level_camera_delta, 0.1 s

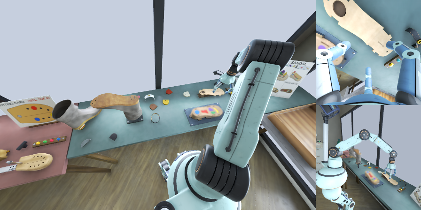R 487 622 560, 0 100 -1, 91 1 41, 94, tips 0 -55 147, 48 28 147, -48 28 147. Base. Camera 717, 0 84 55, 100 0 0

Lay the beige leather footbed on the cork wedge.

R503492504500514499501t500501499i500500500m500500500 B500500500
